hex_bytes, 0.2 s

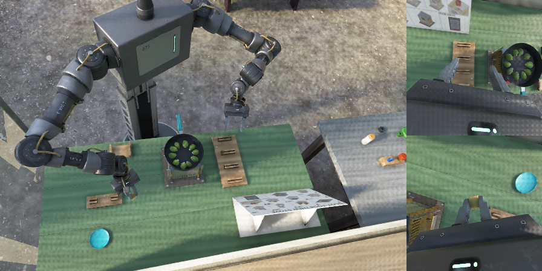R -177 1261 362, 27 91 -33, -77 0 -63, 21. L 278 1143 668, 1 82 -57, -100 0 -1, 69. Base. Camera 1460, 10 87 47, 99 -11 0

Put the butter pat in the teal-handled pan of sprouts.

8265D972F8318007A1D108008008008008008005E4800800800
